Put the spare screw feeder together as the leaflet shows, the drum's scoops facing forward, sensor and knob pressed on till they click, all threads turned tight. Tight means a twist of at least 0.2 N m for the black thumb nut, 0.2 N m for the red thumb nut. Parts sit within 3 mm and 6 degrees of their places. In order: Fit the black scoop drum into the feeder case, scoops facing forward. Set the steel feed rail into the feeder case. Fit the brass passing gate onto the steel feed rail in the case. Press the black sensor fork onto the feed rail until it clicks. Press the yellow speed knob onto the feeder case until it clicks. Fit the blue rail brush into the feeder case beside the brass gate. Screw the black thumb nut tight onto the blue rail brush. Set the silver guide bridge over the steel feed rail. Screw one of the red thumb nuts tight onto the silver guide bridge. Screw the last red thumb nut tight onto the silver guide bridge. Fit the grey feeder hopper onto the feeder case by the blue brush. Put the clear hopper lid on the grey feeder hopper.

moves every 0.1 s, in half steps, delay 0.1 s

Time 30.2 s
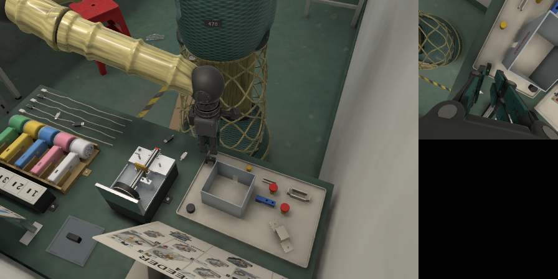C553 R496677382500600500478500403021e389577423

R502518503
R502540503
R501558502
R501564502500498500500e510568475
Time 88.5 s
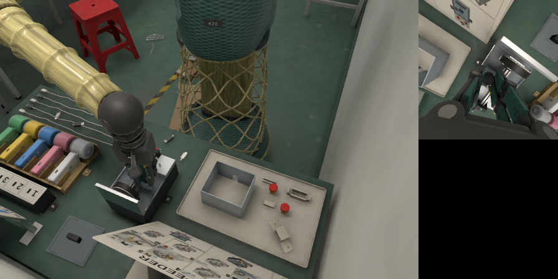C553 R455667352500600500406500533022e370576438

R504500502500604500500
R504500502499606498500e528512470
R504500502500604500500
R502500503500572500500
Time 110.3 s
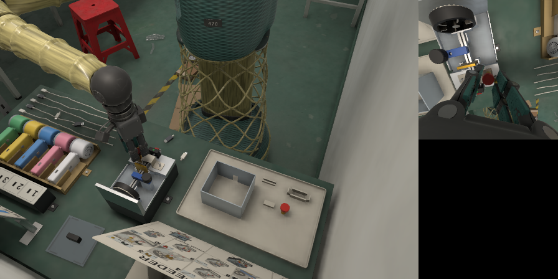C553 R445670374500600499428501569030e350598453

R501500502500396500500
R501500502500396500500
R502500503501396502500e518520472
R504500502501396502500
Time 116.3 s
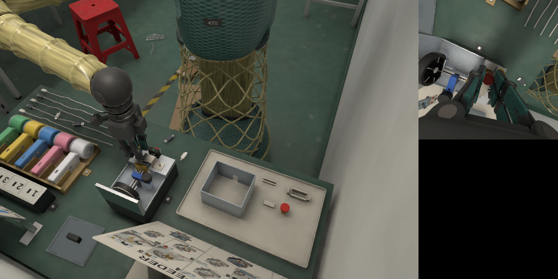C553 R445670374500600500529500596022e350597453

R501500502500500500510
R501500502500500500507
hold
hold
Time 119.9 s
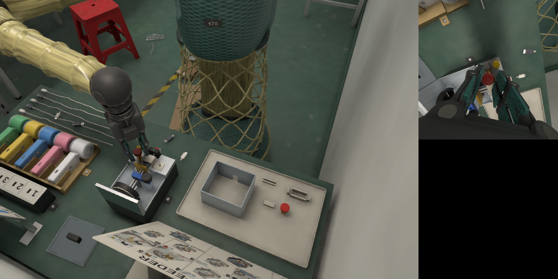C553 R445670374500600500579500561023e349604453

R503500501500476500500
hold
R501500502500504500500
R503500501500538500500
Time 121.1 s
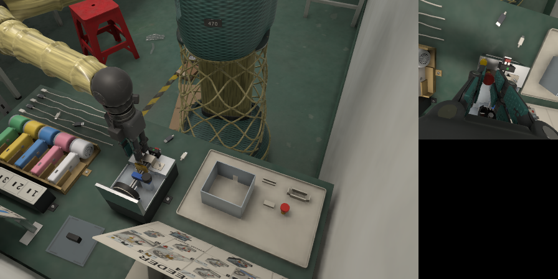C553 R445670374500600500578500437021e350603453

R501500502499602498500
R501500502497604499500e516512477
R501500502498604501500
R501500502499604498500
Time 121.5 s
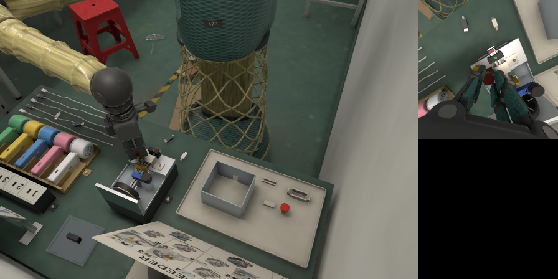C553 R445670374500600500512500401021e350602453

R501500502497604499500e517512475
R501500502498604501500
R501500502500602500500
R501500502500602500500e519512474
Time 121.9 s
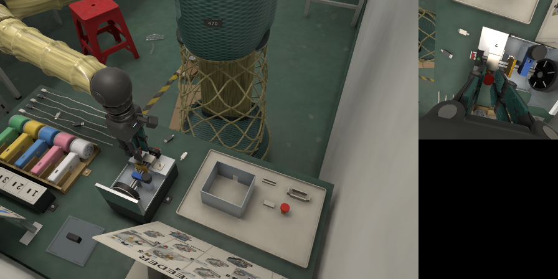C553 R445670374500600500439500421021e350601453

R501500502498604501500
R501500502498604501500
R501500502500604500500e517512475
R501500502500604500500
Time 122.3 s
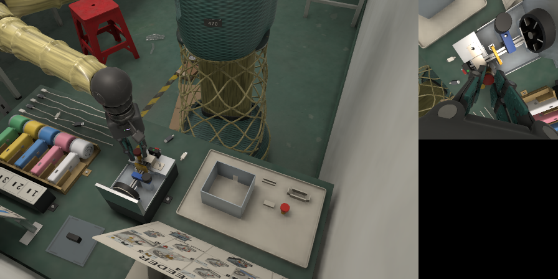C553 R445670374500600500401500486021e350600453

R502500503500604500500
R502500503500602500500e517512475
R502500503500602500500
R502500503500604500500
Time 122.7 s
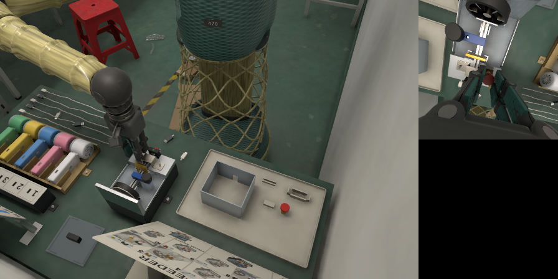C553 R445670374500600500419500559021e350599453

R504500502500604500500e517508475
R504500502500604500500
R503500501500604500500e519514471
R503500501500602500500
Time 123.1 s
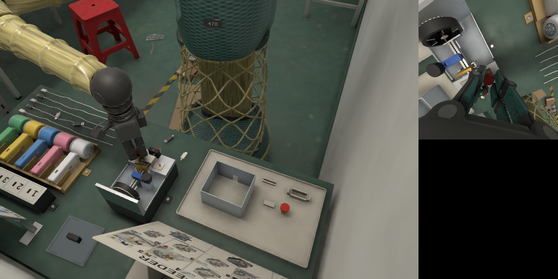C553 R445670374500600500483500599021e350598453

R503500501498596501500
R503500501498560501500
R503500501500522500500
hold
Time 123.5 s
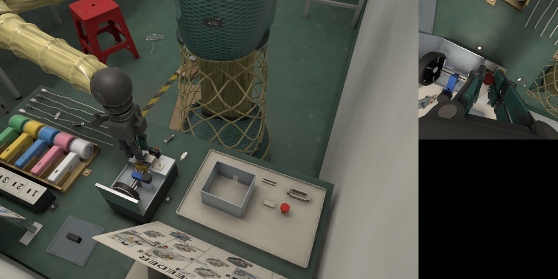C553 R445670374500600500529500596021e350596453

hold
R503500501500500500510
R503500501500500500508
hold
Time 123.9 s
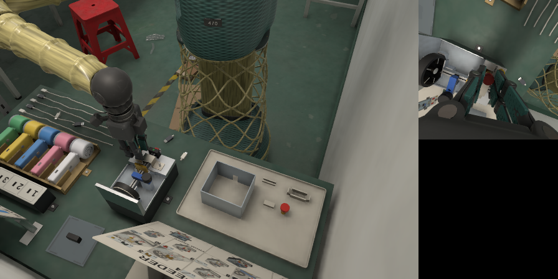C553 R445670374500600500530500595030e350596453

R502500503
R502500503500492500500
R501500502498456501500e515522476
R501500502498418501500
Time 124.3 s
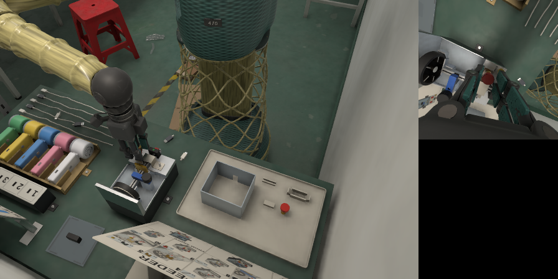C553 R445670374500600500517500599030e350597453

R502500503500400500500e518528472
R501498502500396500500
R501502502500396500500
R501500502500396500500e519524471
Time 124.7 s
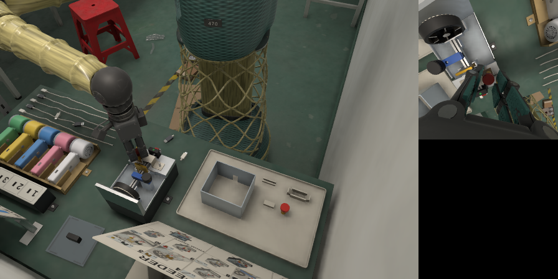C553 R445670374500600500444500583030e350598453

R504500502501398502500
R502502503501398502500
R502500503500396500500e515520476
R501498502500396500500
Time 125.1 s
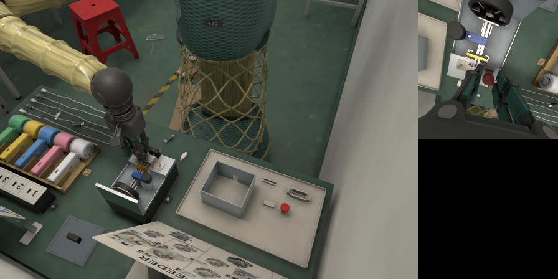C553 R446670374500600500402500520030e350600453

R501500502500396500500e519524471
R503502501500398500500
R502502503500398500500
R502500503498396501500e517520475
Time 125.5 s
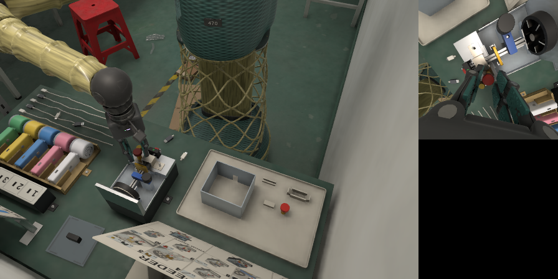C553 R445670374500600500416500446030e350600453

R501498502500396500500
R501500502500398500500
R503500501500398500500e517518475
R504500502501396502500
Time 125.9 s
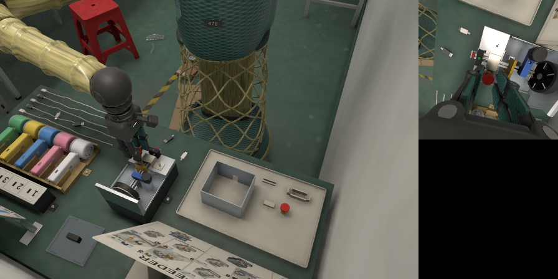C553 R445670374500600500477500403030e350601453

R501500502501396502500e518524472
R501500502500396500500
R502502503500398500500
R502500503500396500500e517518475
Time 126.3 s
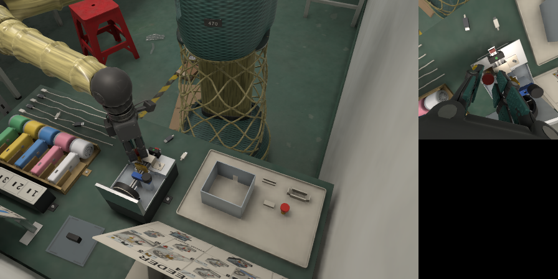C553 R445670375500600500552500414030e350602453

R503500501500396500500
R501500502500398500500e517520475
R501500502498398501500
R502500503498396501500e517520475
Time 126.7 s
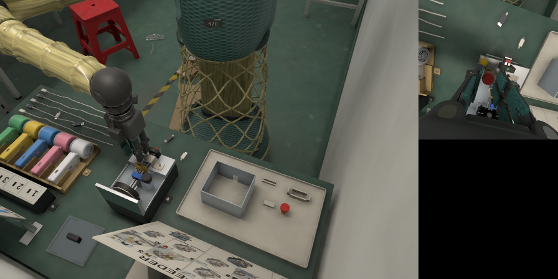C553 R445670374500600500597500475030e349603453

R503500501501396502500
R501500502501396502500e521522470
R501500502500396500500
R502502503500406500482
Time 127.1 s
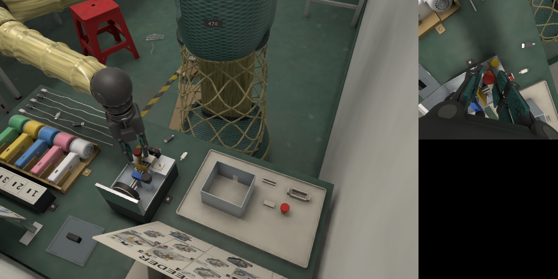C553 R445670374500600500587500550030e349604453

R502500503500444500500
hold
hold
R503498501500510500500
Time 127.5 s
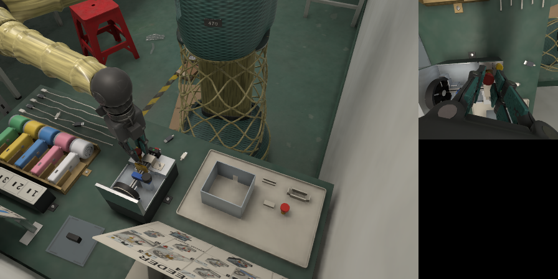C553 R445670375500600500572500570021e349604453

R503500501500548500500e517516475
R503500501500584500500
R503500501500600500500e517516475
R503500501500604500500
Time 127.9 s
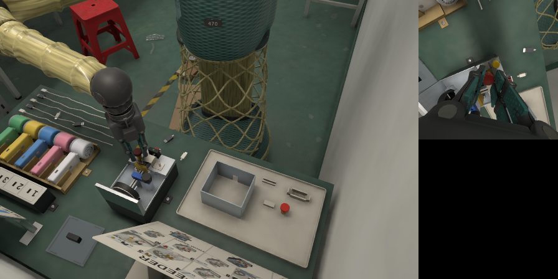C553 R445670375500600500597500525021e349604453

R501500502500604500500
R501500502500604500500e519514474
R501500502500604500500
R503498501498604501500
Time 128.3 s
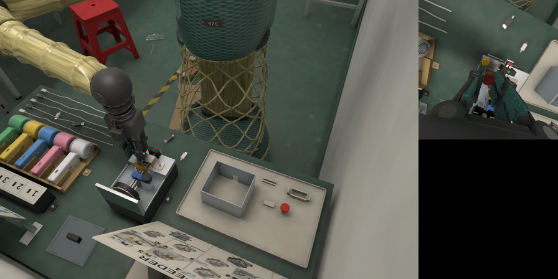C553 R445670375500600500587500450021e349604453

R503498501498604501500e519510474
R503498501500604500500
R501498502500602500500
R501500502498602501500e519510474
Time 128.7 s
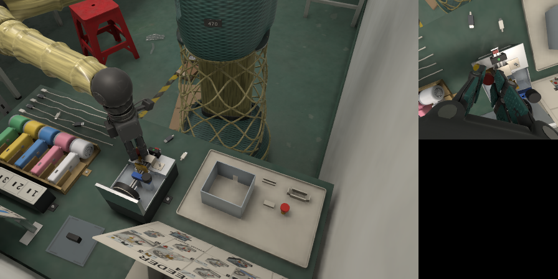C553 R445670374500600500527500404021e350602453

R501498502498604501500
R501498502499604498500
R501498502497604499500e519514474
R501500502498604501500
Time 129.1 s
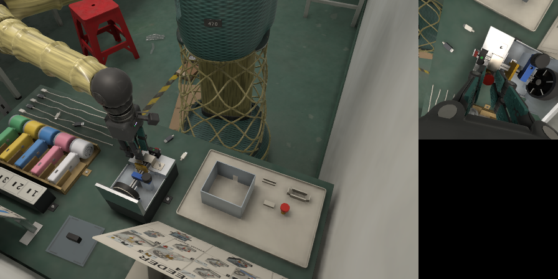C553 R445671374500600500452500412021e350602453

R501500502500602500500
R501500502498602501500
R501500502498604501500e520512472
R501500502500604500500
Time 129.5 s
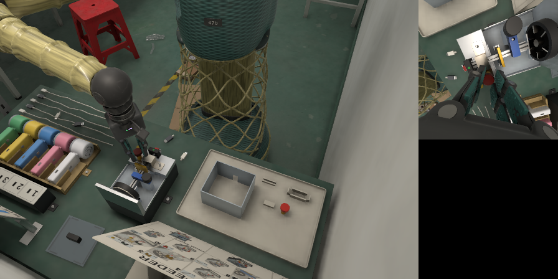C553 R445671374500600500404500471021e350601453

R502498503500604500500
R502500503498604501500e519508474
R502500503500602500500
R502498503500602500500
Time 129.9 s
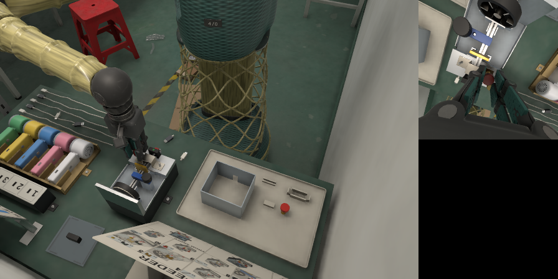C553 R445671374500600500411500546021e350599453

R502498503500604500500e517510475
R504498502500604500500
R504498502500604500500e517510475
R504500502500604500500
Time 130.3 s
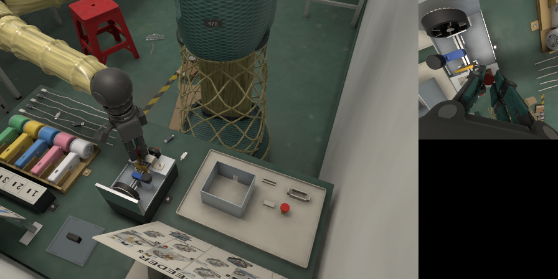C553 R445671374500600500468500595021e350598453

R504498502500604500500e517510475
R503498501500590500500
R503498501500552500500
hold
